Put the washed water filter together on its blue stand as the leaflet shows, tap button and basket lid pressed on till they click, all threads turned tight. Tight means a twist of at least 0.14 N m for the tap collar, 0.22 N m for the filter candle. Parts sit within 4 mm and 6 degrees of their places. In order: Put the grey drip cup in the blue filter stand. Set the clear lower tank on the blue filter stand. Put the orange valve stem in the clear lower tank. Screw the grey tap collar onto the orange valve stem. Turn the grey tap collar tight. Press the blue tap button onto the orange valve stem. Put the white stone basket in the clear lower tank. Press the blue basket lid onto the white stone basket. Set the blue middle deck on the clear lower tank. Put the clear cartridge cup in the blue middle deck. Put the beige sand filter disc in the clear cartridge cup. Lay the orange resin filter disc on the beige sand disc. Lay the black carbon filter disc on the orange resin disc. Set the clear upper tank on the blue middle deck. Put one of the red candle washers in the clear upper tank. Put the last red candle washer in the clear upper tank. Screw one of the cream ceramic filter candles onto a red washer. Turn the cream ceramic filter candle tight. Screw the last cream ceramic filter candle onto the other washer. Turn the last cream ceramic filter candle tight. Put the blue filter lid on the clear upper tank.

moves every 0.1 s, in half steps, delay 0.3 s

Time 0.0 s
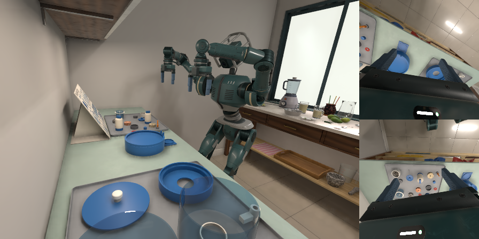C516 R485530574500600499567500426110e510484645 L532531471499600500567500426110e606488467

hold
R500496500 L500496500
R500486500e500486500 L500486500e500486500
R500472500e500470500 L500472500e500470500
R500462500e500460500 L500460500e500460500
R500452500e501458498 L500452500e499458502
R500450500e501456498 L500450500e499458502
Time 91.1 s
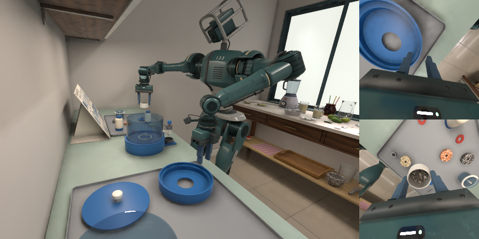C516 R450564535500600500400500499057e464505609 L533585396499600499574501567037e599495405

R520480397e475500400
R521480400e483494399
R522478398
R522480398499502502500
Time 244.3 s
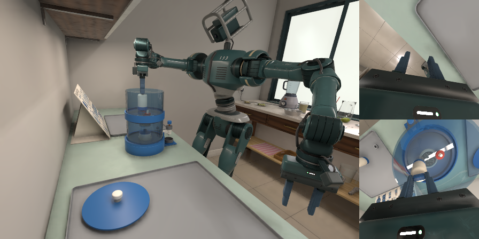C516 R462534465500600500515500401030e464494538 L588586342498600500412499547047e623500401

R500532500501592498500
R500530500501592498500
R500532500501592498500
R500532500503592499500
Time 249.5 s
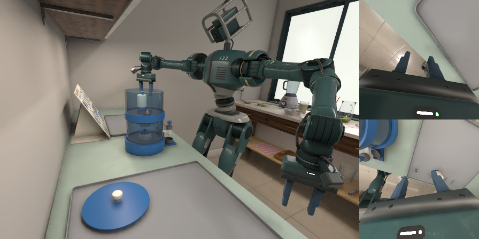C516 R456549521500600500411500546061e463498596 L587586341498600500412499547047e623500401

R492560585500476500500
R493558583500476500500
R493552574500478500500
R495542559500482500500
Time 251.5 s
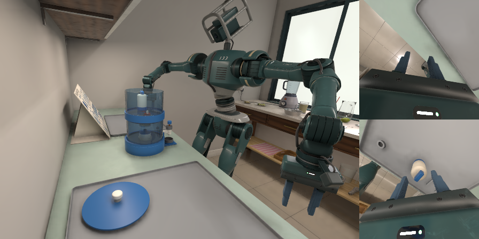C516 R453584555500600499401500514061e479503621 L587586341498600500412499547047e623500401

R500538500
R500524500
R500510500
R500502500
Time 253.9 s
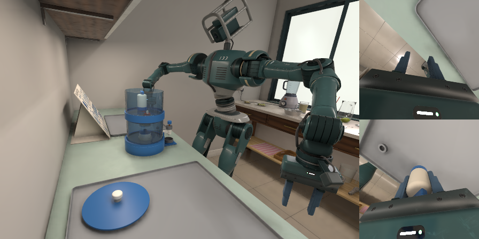C516 R454584549500600500400500504045e476505617 L587586341499600500412499547047e623500401

R511424431500468500500e469492449
R511424431500470500500e468488441
R511424431500470500500e469480440
R511424431500468500500
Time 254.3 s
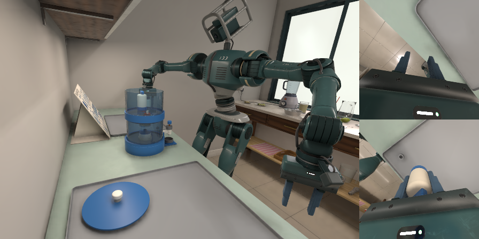C516 R457565531500600500403500476045e468502605 L587586341499600500412499547047e623500401

R511424431500468500500
R511424431500468500500
R511424431500468500500
R511424431500470500500
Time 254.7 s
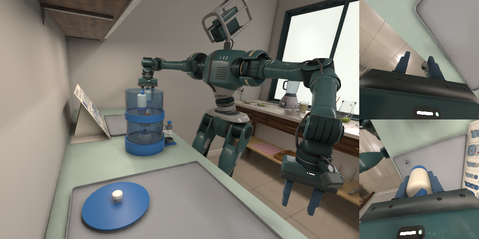C516 R459550518500600500410500456045e463499595 L587586341499600500412499547047e623500401

R511426431500470500500
R511430431498466499500
R513446423498464499500
R513468414500462500500
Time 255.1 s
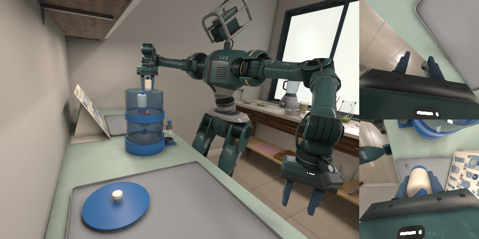C516 R461533502500600500423500436045e459493578 L587586341499600500412499547047e623500401

R514486405500458500500e514482405
R515496399500456500500e522484402
R518500398499454502500
R518502398497452501500
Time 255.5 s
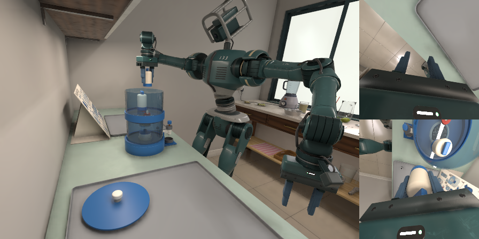C516 R465523481501600500449501414045e460486554 L587586341499600500412499547047e623500401

R514502400497454501500
R513508407497458501500
R511526426497466501500
R506546451500478500500
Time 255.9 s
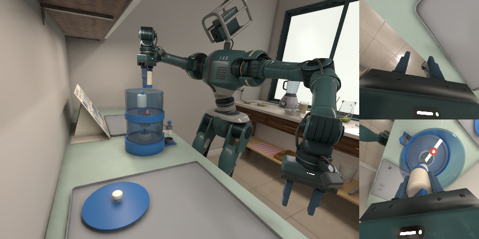C516 R469523459501600500482501402045e468484532 L587586341499600500412499547047e623500401

R501550473500488500500
R501546489
R499550497
R499552502
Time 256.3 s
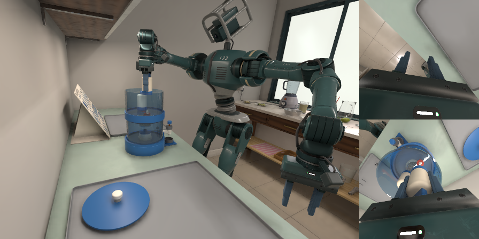C516 R471531447501600501501501400045e475488520 L587586341499600500412499547047e623500401

R499542502
R500528500
R500518500
R500510500
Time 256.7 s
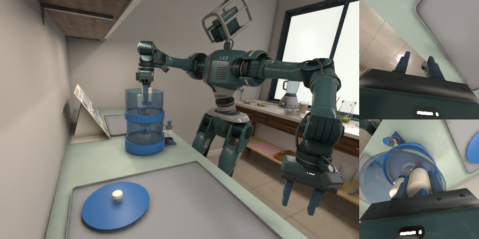C516 R471541446501600500501500400045e474492521 L587586341498600500412499547047e623500401

R500504500
hold
hold
hold
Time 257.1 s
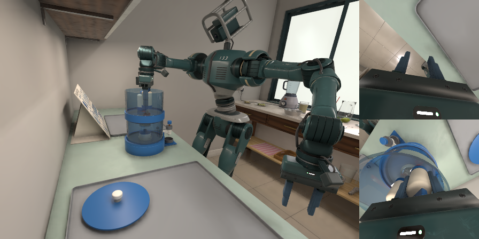C516 R470544446501600500501500400045e474495521 L587586341498600500412499547047e623500401

hold
R502502501
R504504502
R503508504499498502500
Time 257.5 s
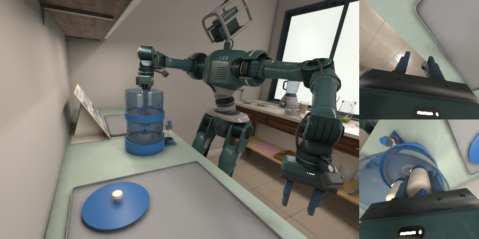C516 R470544446501600500501500400045e474495521 L587586341498600500412499547047e623500401

R501508503
R501508503
R502508501
R500510500
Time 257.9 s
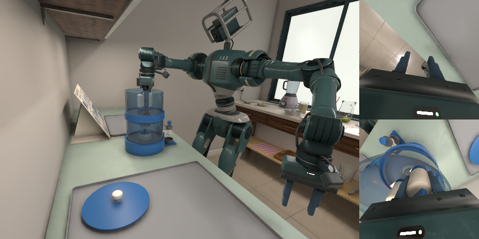C516 R471546447500600500502500400045e473495522 L587586341498600500412499547047e623500401

R500510500
R500508500
R500508500
R500506500
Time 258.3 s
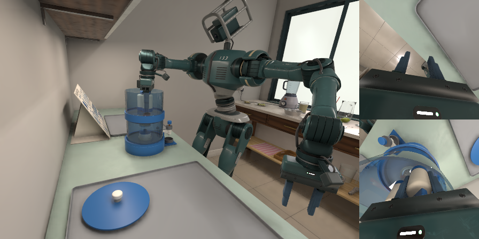C516 R471548447500600500502500400045e473497522 L587586341498600500412499547047e623500401

R500500500
hold
hold
hold
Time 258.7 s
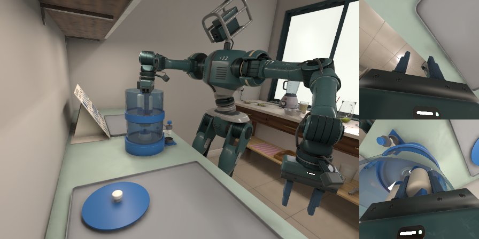C516 R471549447500600499502499400045e473497522 L587586341498600500412499547047e623500401

hold
hold
R500502500
R500506500500508500500
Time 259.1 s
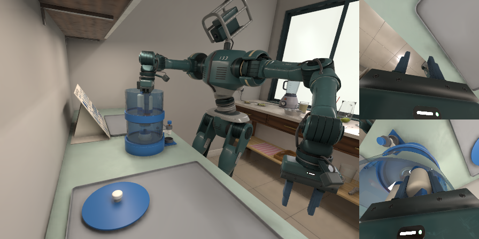C516 R471549447500600499502499400045e473497522 L587586341498600500412499547047e623500401

R500506500500546500500
R500506500500584500500
R500506500500602500500
R500506500500606500500
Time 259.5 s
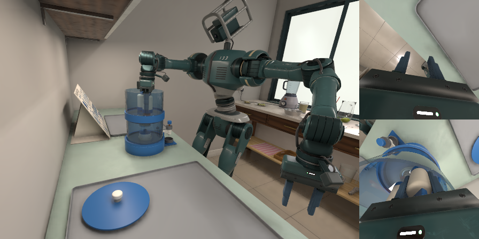C516 R471549447500600499495499400045e473497522 L587586341498600500412499547047e623500401

R500506500499606502500
R500506500499608502500
R500506500500606500500
R500506500500606500500
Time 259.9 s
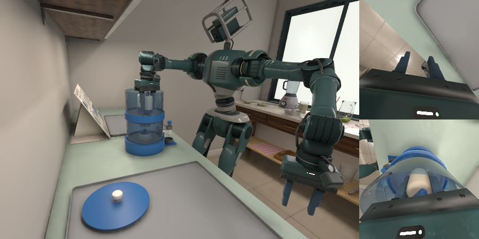C516 R471549447500600499421500439045e473497522 L587586341498600500412499547047e623500401

R500506500499606502500
R500506500500606500500
R500506500500606500500
R500506500500606500500
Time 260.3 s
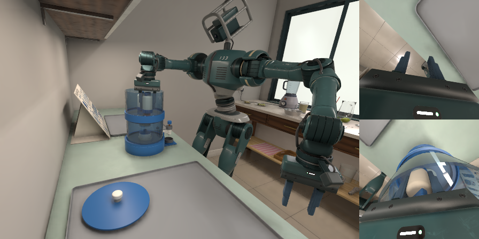C516 R471549447500600499401500516045e473498522 L587586341498600500412499547047e623500401

R500506500500606500500
R500506500500606500500
R500506500500606500500
R500506500502602501500
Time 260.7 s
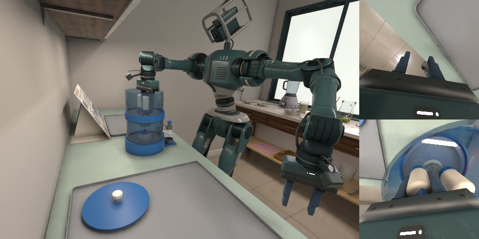C516 R471549447500600499443501582045e473498522 L587586341498600500412499547047e623500401

R500506500502578501500
R500506500500550500500
R500506500500538500500
R500506500502536501500
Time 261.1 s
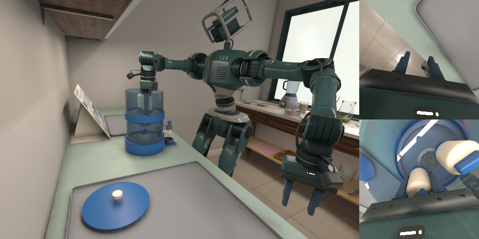C516 R471549447500600499506501600045e473498522 L587586341498600500412499547047e623500401

R500506500502536501500
R500506500500540500500
R500504500500564500500
R500502500502592501500
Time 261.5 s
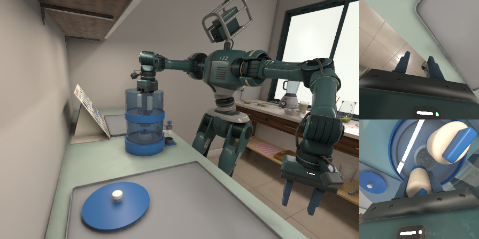C516 R471549447500600499535501594045e473498522 L587586341498600500412499547047e623500401

R500502500500604500500
R500500500500598500500
R500500500502560501500
R500500500500520500500
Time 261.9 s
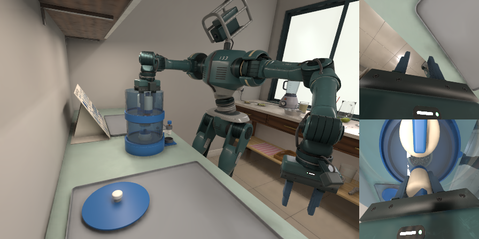C516 R471549447500600499579501561045e473498522 L587586341498600500412499547047e623500401

R500500500500504500500
hold
hold
R500500500500500500510
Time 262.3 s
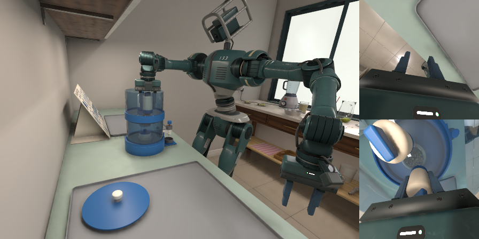C516 R471549447500600499596500528045e473498522 L587586341498600500412499547047e623500401

R500500500500500500507
hold
hold
R500496500502496501500
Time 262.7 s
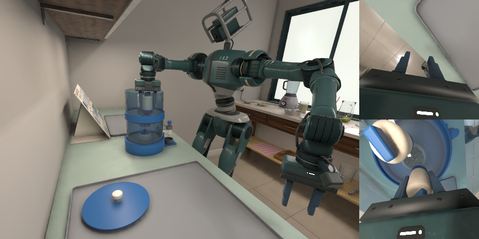C516 R471549447500600499596500528054e473498522 L587586341498600500412499547047e623500401

R500478500502484501500
R500460500500470500500
R500452500500462500500
R500452500500462500500
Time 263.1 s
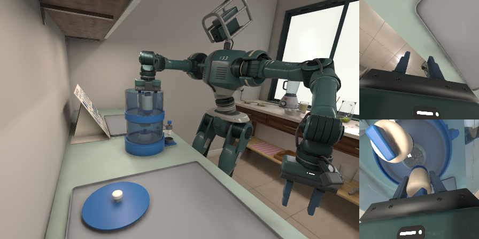C516 R471549447500600500595501530052e473498522 L587586341498600500412499547047e623500401

R500452500500462500500
R500456500500458500500
R500474500500434500500
R500492500500406500500
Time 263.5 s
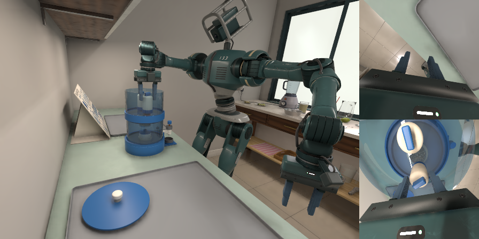C516 R471538447499600499583501555052e474493522 L587586341498600500412499547047e623500401

R500500500500394500500
R500500500500392500500
R500500500500392500500
R500500500502392501500
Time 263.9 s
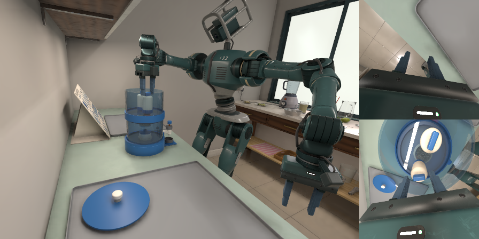C516 R471533447499600499539501592052e474490522 L587586341498600500412499547047e623500401

R500500500502394501500
R500500500500392500500
R500500500501392498500
R500502500501392498500
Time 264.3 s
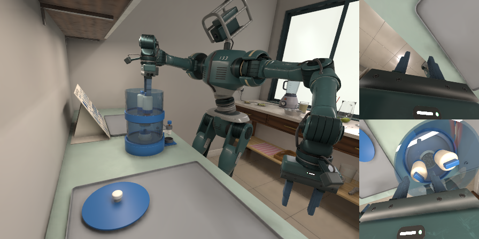C516 R471533447499600500449500586052e474490521 L587586341498600500412499547047e623500401

R502502501500392500500
R500500500500392500500
R500500500500394500500
R500500500500394500500
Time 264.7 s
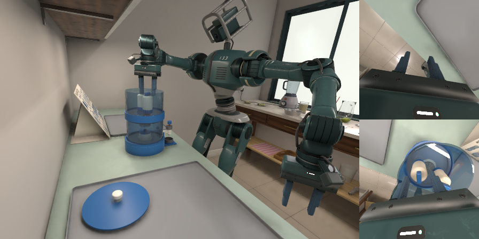C516 R471533447500600500405500531052e474490521 L587586341498600500412499547047e623500401

R500500500500392500500
R500500500500392500500
R500500500500392500500
R500500500500392500500
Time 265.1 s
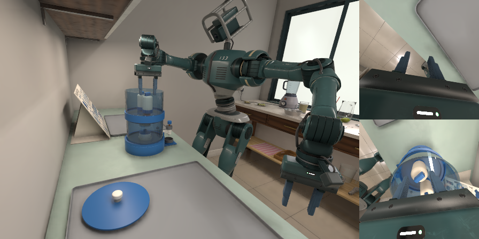C516 R471533447500600499413499451052e474490521 L587586341498600500412499547047e623500401

R500500500500392500500
R500500500502392501500
R500500500502394501500
R500500500501392498500
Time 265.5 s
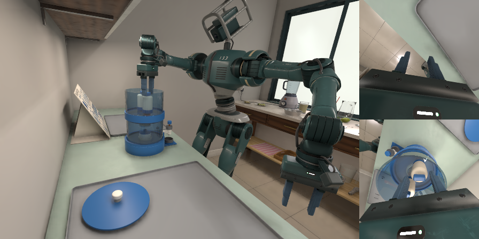C516 R471533447499600499478499402052e474490522 L587586341498600500412499547047e623500401

R500500500501392498500
R500500500500400500500
R500500500500438500500
hold
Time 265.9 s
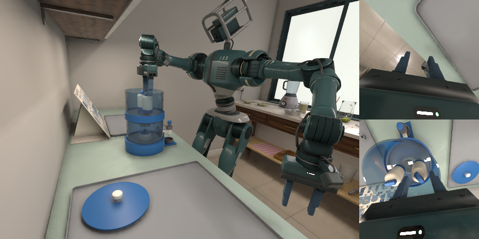C516 R471533447500600499557499418052e474490522 L587586341498600500412499547047e623500401

R500500500500498500500
R500500500500500500460
R500500500500500500460
R500500500502500501460
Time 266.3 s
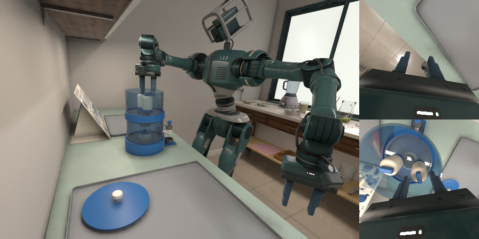C516 R471533447500600499583500445052e474490522 L587586341498600500412499547047e623500401

R500500500502500501461
hold
hold
hold
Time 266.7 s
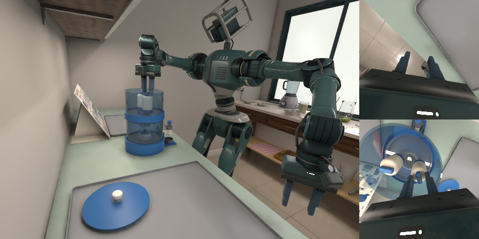C516 R471533447500600500584500445026e474490521 L587586341498600500412499547047e623500401

hold
hold
hold
R500502500498546499500
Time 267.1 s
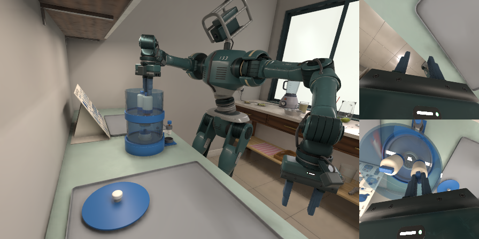C516 R471533447500600500583500445012e474490521 L587586341498600500412499547047e623500401

R500504500497592501500
R500504500499608502500
R500506500500608500500
R500506500500608500500
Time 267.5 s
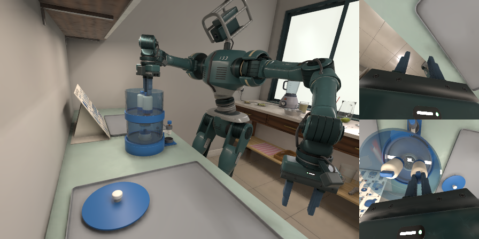C516 R471533447500600499560500420012e474490521 L587586341498600500412499547047e623500401

R500506500500608500500
R499506502499608502500
R499506502499608502500
R499506502500608500500
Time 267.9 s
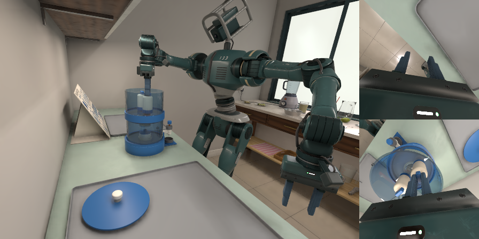C516 R471533447500600499491499400012e474490521 L587586341498600500412499547047e623500401

R499506502500610500500
R499506502500610500500
R499506502500608500500
R499506502500608500500e499508497
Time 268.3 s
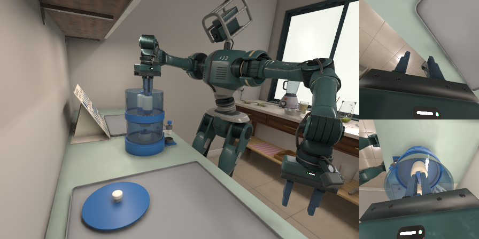C516 R471533447500600499415499448012e474490522 L588586341498600500412499547047e623500401

R499506502500610500500
R501506503500608500500
R502506501500608500500
R500506500500608500500
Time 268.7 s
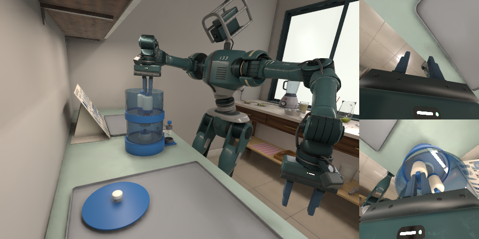C516 R471533447500600499404500529012e474490521 L587586341498600500412499547047e623500401

R500506500500608500500
R500506500499608502500
R500506500499608502500
R500506500500608500500
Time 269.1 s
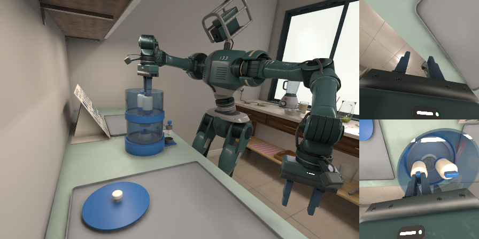C516 R471533447500600499456500590012e474490521 L587586341498600500412499547047e623500401

R500506500500610500500
R500504500500608500500
R500504500500608500500
R500502500500608500500
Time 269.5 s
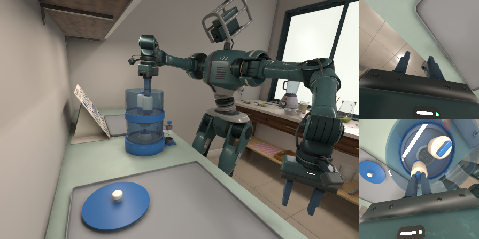C516 R471534447500600499537501593012e474490521 L587586341498600500412499547047e623500401

R500500500500600500500
R500500500500562500500
R500500500500522500500
hold
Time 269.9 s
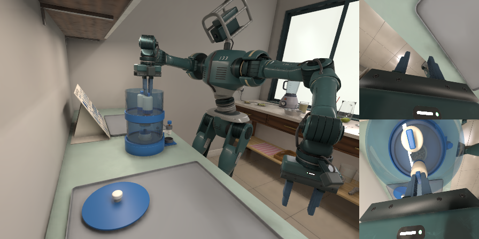C516 R471534447500600499589500546012e474490522 L587586341498600500412499547047e623500401

hold
R500500500500488500532
R500500500500470500500
R500500500500436500500
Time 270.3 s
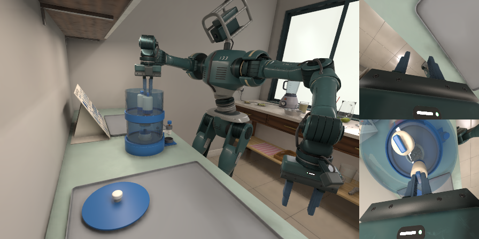C516 R471534447500600499596500528012e474490522 L587586341498600500412499547047e623500401

R500500500500406500500
R500500500500394500500
R500500500500392500500
R500500500500392500500
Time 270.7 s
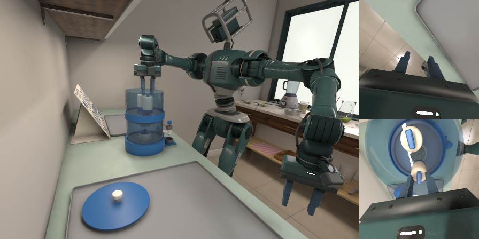C516 R471534447500600499580500560036e474490522 L587586341498600500412499547047e623500401

R500500500500392500500
R500500500500392500500
R500500500500390500500
R500500500500392500500
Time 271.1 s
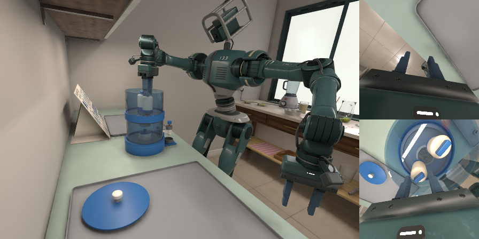C516 R471534447500600499509501600044e474490522 L587586341498600500412499547047e623500401

R500500500500392500500
R500500500500392500500
R500500500500390500500
R500500500500390500500
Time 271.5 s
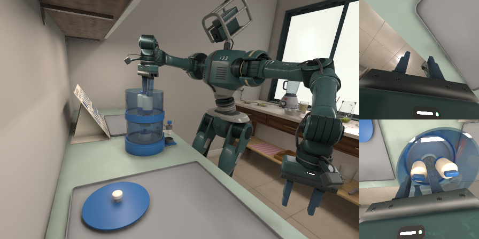C516 R471533447500600499432500574044e474490522 L587586341498600500412499547047e623500401

R500500500500392500500
R500500500500392500500
R500500500500392500500
R500500500500390500500
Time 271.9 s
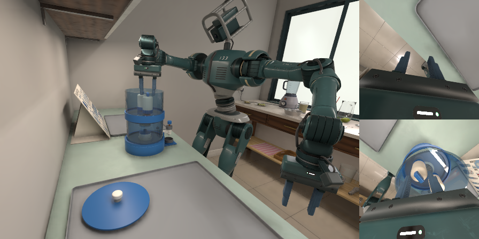C516 R471533447500600499400500499044e474490522 L587586341498600500412499547047e623500401

R500500500500390500500
R500500500500392500500
R500500500500392500500
R500500500502392501500
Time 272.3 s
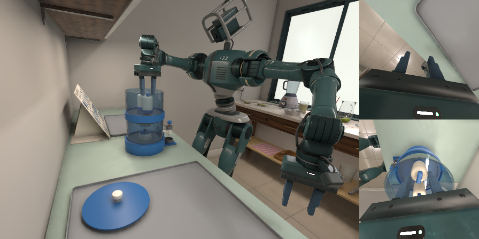C516 R471533447500600499442499418044e474490522 L587586341498600500412499547047e623500401

R500500500502400501500
R500500500500436500500
hold
hold
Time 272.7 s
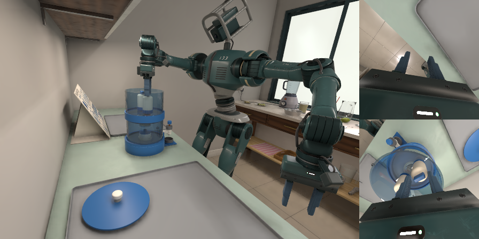C516 R471533447499600499510499401044e474490522 L587586341498600500412499547047e623500401

R500500500500500500460
R500500500500500500460
R500500500500500500461
hold
